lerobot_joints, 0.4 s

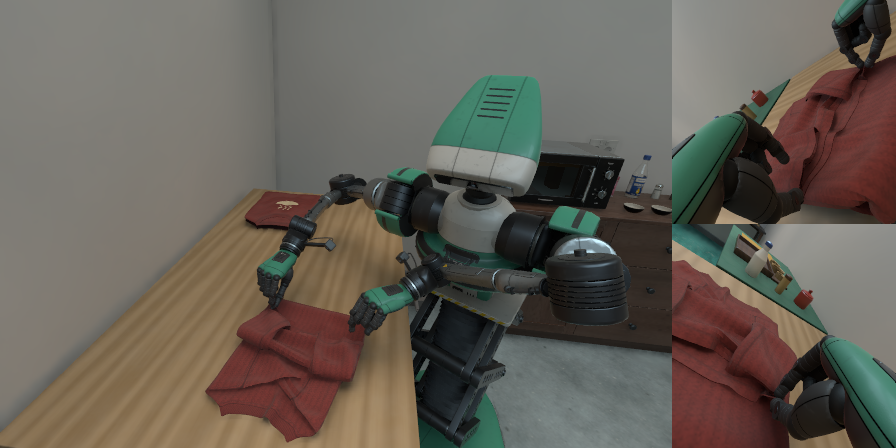R joints 129 115 -125 136 60 -34 18, 457 -330 853, 33 9 -94, 91 23 34, 0, tips 16 40 123, 17 54 124, 6 45 63, -10 43 56, -22 41 51. L joints 121 13 -114 136 24 -81 114, 391 -101 869, 39 -18 -90, -80 41 -43, 17, tips 15 -25 124, 15 -69 125, 6 -44 74, -10 -40 66, -21 -39 60. Torso joints 162. Base. Camera 939 264 1434, -70 -58 -42, -66 75 4
{"right_j1.pos": 128.8, "right_j2.pos": 115.3, "right_j3.pos": -124.9, "right_j4.pos": 136.4, "right_j5.pos": 59.7, "right_j6.pos": -34.1, "right_j7.pos": 18.2, "right_grip.pos": 0, "right_thumb_x.pos": 15.5, "right_thumb_y.pos": 39.7, "right_thumb_z.pos": 122.6, "right_index_x.pos": 16.5, "right_index_y.pos": 54.1, "right_index_z.pos": 123.9, "right_middle_x.pos": 6.5, "right_middle_y.pos": 44.9, "right_middle_z.pos": 62.6, "right_ring_x.pos": -10.4, "right_ring_y.pos": 42.8, "right_ring_z.pos": 56.0, "right_little_x.pos": -21.7, "right_little_y.pos": 41.4, "right_little_z.pos": 51.3, "left_j1.pos": 120.8, "left_j2.pos": 13.2, "left_j3.pos": -114.2, "left_j4.pos": 135.9, "left_j5.pos": 24.2, "left_j6.pos": -80.9, "left_j7.pos": 113.8, "left_grip.pos": 18, "left_thumb_x.pos": 14.9, "left_thumb_y.pos": -24.7, "left_thumb_z.pos": 124.4, "left_index_x.pos": 15.5, "left_index_y.pos": -69.1, "left_index_z.pos": 125.3, "left_middle_x.pos": 6.2, "left_middle_y.pos": -43.8, "left_middle_z.pos": 74.4, "left_ring_x.pos": -9.9, "left_ring_y.pos": -40.3, "left_ring_z.pos": 66.0, "left_little_x.pos": -21.0, "left_little_y.pos": -38.8, "left_little_z.pos": 59.7, "t1.pos": 161.8, "forward.pos": 0.0, "left.pos": 0.0, "turn_left.pos": 0.0}

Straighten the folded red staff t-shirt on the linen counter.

{"right_j1.pos": 128.8, "right_j2.pos": 115.3, "right_j3.pos": -124.8, "right_j4.pos": 136.4, "right_j5.pos": 59.8, "right_j6.pos": -34.1, "right_j7.pos": 18.2, "right_grip.pos": 0, "right_thumb_x.pos": 16.0, "right_thumb_y.pos": 45.8, "right_thumb_z.pos": 120.5, "right_index_x.pos": 17.0, "right_index_y.pos": 48.9, "right_index_z.pos": 121.6, "right_middle_x.pos": 6.4, "right_middle_y.pos": 44.8, "right_middle_z.pos": 63.2, "right_ring_x.pos": -10.2, "right_ring_y.pos": 42.5, "right_ring_z.pos": 56.0, "right_little_x.pos": -21.3, "right_little_y.pos": 41.5, "right_little_z.pos": 51.3, "left_j1.pos": 114.7, "left_j2.pos": 9.7, "left_j3.pos": -116.2, "left_j4.pos": 136.8, "left_j5.pos": 17.6, "left_j6.pos": -94.1, "left_j7.pos": 118.6, "left_grip.pos": 17, "left_thumb_x.pos": 15.0, "left_thumb_y.pos": -24.5, "left_thumb_z.pos": 124.4, "left_index_x.pos": 15.5, "left_index_y.pos": -68.9, "left_index_z.pos": 125.4, "left_middle_x.pos": 6.2, "left_middle_y.pos": -43.7, "left_middle_z.pos": 74.4, "left_ring_x.pos": -10.0, "left_ring_y.pos": -40.5, "left_ring_z.pos": 65.2, "left_little_x.pos": -20.7, "left_little_y.pos": -38.7, "left_little_z.pos": 59.8, "t1.pos": 161.6, "forward.pos": -0.1, "left.pos": 0.0, "turn_left.pos": 0.0}
